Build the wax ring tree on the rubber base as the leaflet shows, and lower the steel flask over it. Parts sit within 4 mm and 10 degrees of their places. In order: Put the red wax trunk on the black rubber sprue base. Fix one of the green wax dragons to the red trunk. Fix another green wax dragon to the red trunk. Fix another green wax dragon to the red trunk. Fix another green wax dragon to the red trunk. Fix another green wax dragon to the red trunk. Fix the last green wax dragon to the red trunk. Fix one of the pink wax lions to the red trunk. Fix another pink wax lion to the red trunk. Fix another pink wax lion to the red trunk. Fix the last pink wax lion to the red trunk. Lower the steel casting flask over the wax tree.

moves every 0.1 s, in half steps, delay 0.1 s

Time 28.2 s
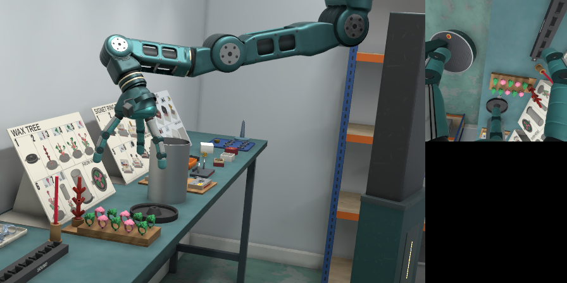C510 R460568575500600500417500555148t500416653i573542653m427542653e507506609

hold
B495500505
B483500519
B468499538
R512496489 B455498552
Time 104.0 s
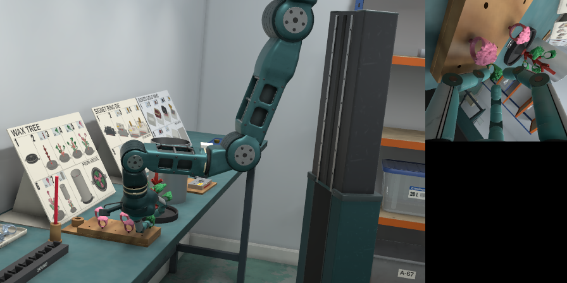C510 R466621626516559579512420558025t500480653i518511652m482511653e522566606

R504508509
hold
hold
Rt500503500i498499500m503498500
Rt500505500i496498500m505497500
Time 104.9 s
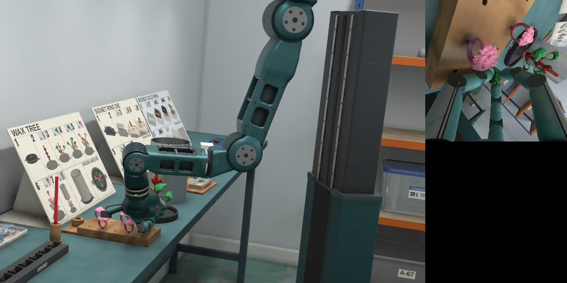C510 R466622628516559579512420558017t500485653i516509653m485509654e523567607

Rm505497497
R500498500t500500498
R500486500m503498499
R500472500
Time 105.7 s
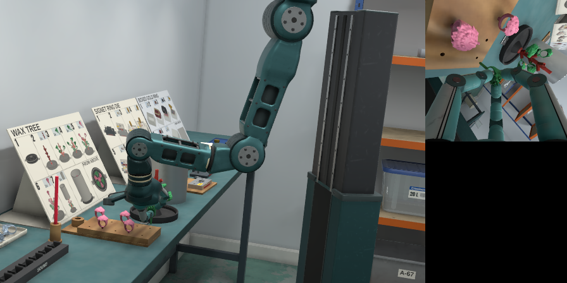C510 R467615630513565575509424564017t500485652i516509652m485508653e525567608

R515488550463464514500m504498498
R514484552465456521500m504499499
R516482553474456526500
R522482552479458529500
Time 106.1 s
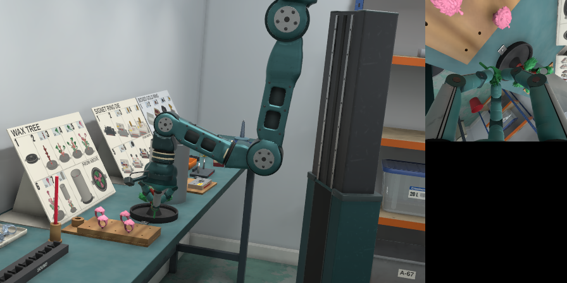C510 R470612642480584551494447585017t500485652i516509652m486508653e542569612

R531490548483464530500
R539498546485472531500t500501500m504499498
R545504545482480536500m504499498
R547508542481486545500m504499498
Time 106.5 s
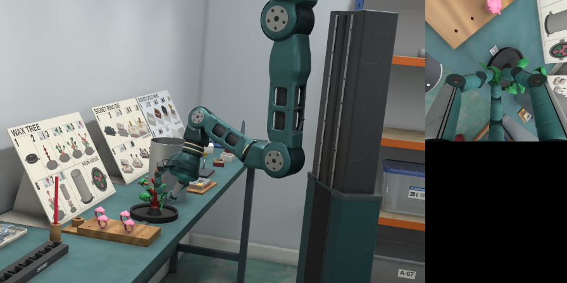C510 R476611650454582533485456589016t500485652i516509652m486508653e550569607

R543504544484496554500m504499498
R538494553490504560500
R536484570503508566500
R536476589515510566500m504499499
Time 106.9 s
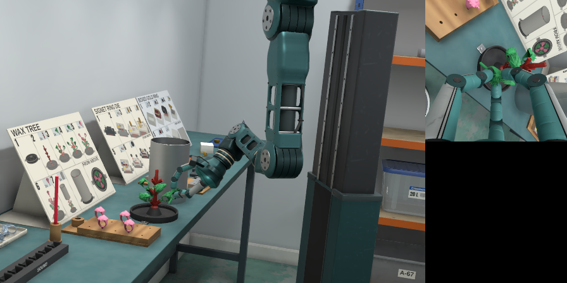C510 R484610661422558523500464593016t500485652i516509652m486508653e548569601

R530478598523502553500m504499499
R517484596530490535500m504499499
R491492582528476516500m504499498
R467498562526464500500m504499498
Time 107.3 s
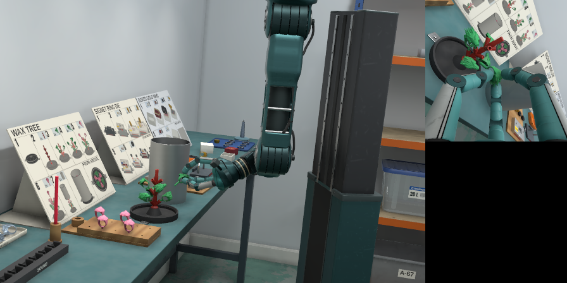C510 R487604683405521524510449585017t500485652i516509652m486508653e544569620

R456502539520464491500m504499498
R458504518514472490500m504499499
R467506503508482491500m504499499
R482508495503492495500m504499499
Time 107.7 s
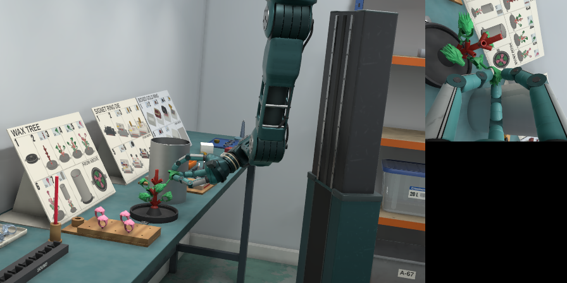C510 R478605688403524505489440579017t500485652i516509652m486508653e541566635

R494506494m504499498
R499502497501500498500m504499498
Rm504499498
Rm504499499
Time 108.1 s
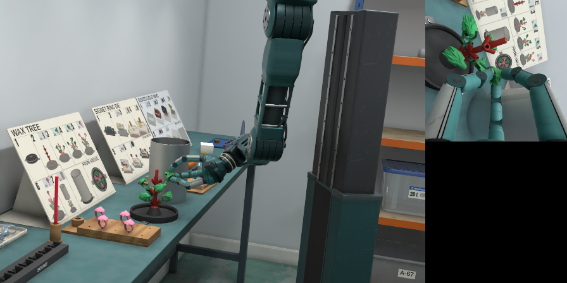C510 R477606687403525504487439578016t500485652i516509652m486508653e540566635

Rm504499499
R496504495497506501500m504499499
R493508488497510501500m504499498
R493508486496508502500m504499498
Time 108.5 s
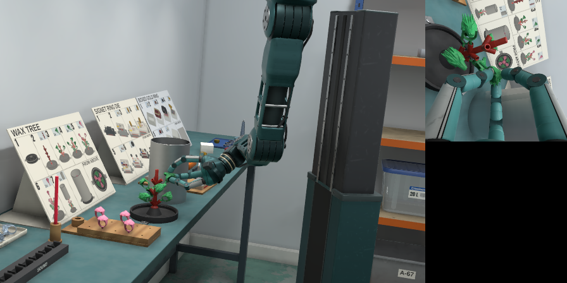C510 R477607687403525507490440579017t500485652i516509652m486508653e541566634

R493510488496504502500m504499498
R493510493496502502500m504499498
R493510496496500502500m504499499
R494512494496500502500m504499499
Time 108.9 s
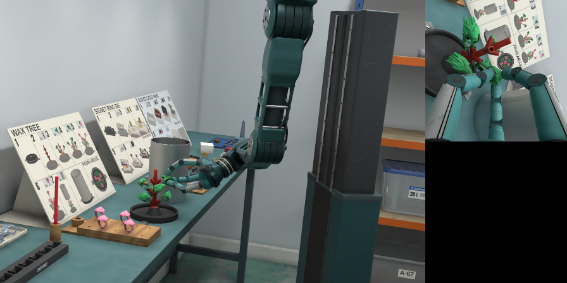C510 R475609684403524509493442581016t500485652i516509652m486508653e541567631

R496508495496500502500m504499499
R498504496m504499498
Rm504499498
Rm504499498
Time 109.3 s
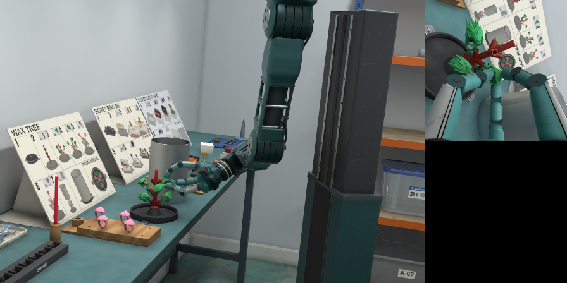C510 R474610684403523508494444582016t500485652i516509652m486508653e540567632

R500502500m504499498
Rt500499500i501501500m499501500
hold
hold
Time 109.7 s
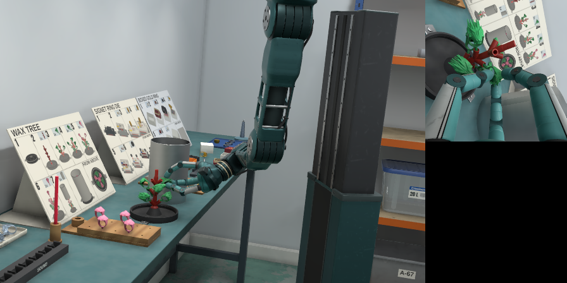C510 R475610684403523508494444582019t500485652i517510653m485509653e540567632

Rt500499500i501501500m499501500
Rt500499500
Rt500499500
Rt500499500
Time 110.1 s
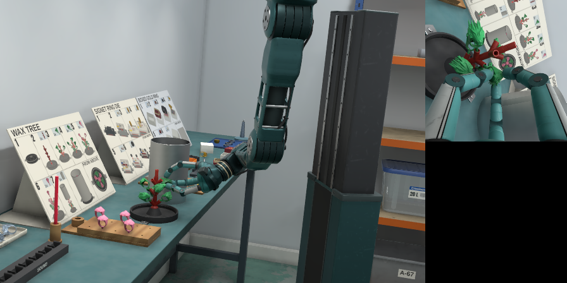C510 R475610684403523508494444582021t500484652i518510653m484509653e540567632

Rt500499500i501501500m499501500
Rt500499500
Rt500499500
Rt500499500
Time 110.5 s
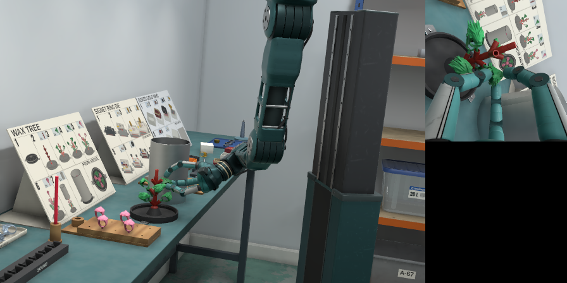C510 R475610684403523508494444582023t500483652i519511653m483510653e540567632

Rt500499500i501501500m499501500
Rt500499500
Rt500497500
R515496498t500497500
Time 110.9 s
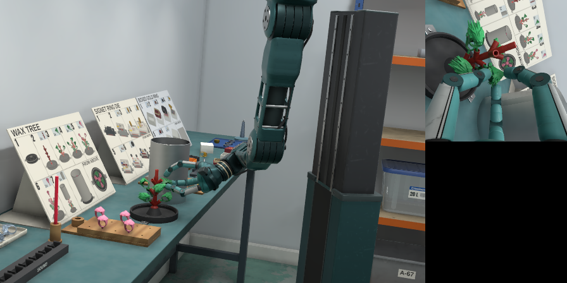C510 R475610684403523508494444582026t500481652i520512653m482510653e540567632

R531492496
R537490495503498502500
R536488492510496504500
R528484482522494507500
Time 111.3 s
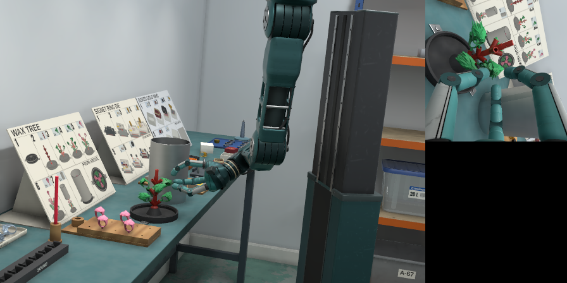C510 R481609683403522508493442581027t500479652i520512653m482511653e542567630

R517480470537488509500
R501476453550474508500
R486476436557462508500
R472482425554452504500
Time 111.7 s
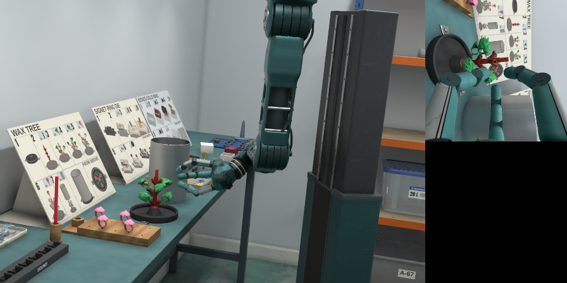C510 R483604675401515499487420558027t500479652i520512653m482511653e543569622

R461490423548446500500
R453496425543440496500
R449500427539436494500
R447502431536434492500
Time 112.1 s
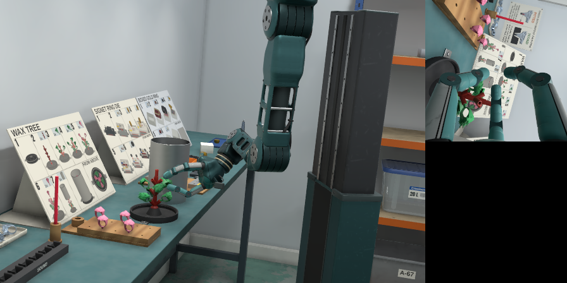C510 R475602657409521463471406517027t500479652i520512653m482511653e542569618

R445504434533432490500
R444508438533432490500
R444508443534434488500
R445510448533436485500
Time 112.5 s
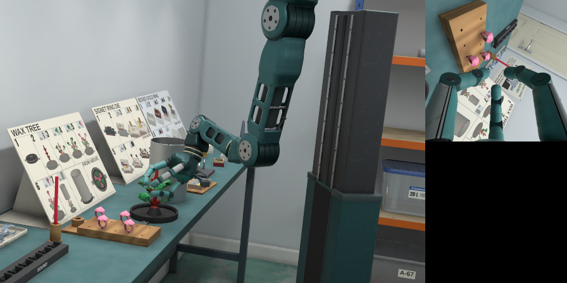C510 R463604640445544429467410470027t500479652i520512653m482511653e532567625

R446512451534436484500
R448514455537438483500
R450516459538440481500
R454518464539444475500
